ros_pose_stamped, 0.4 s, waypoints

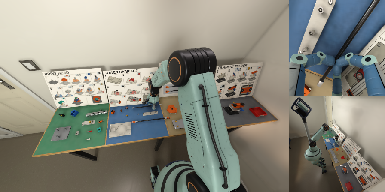R 497 70 16, 1 0 -100, 100 1 1, 1, tips 0 -13 131, 5 3 131, -5 4 131. Base. Head -8 50. Camera 47 200 696, 64 -9 -77, -14 -99 0
pose: {position: {x: 0.4971, y: 0.0700, z: 0.0156}, orientation: {x: 0.705, y: 0.709, z: 0.004, w: 0.001}}
gripper: {position: 0.0009}
thumb: {thumb_x: 0.0000, thumb_y: -0.0126, thumb_z: 0.1307}
index: {index_x: 0.0054, index_y: 0.0034, index_z: 0.1313}
middle: {middle_x: -0.0051, middle_y: 0.0036, middle_z: 0.1312}
base: {forward: 0.0000, left: 0.0000, turn_left: 0.000}
head: {pan: -0.138, tilt: 0.873}

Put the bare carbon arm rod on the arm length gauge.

pose: {position: {x: 0.4566, y: 0.0028, z: 0.0630}, orientation: {x: 0.693, y: 0.718, z: 0.048, w: 0.047}}
gripper: {position: 0.0157}
thumb: {thumb_x: 0.0000, thumb_y: 0.0060, thumb_z: 0.1163}
index: {index_x: -0.0184, index_y: -0.0108, index_z: 0.1040}
middle: {middle_x: 0.0179, middle_y: -0.0107, middle_z: 0.1048}
base: {forward: 0.0000, left: 0.0001, turn_left: 0.000}
head: {pan: -0.135, tilt: 0.874}
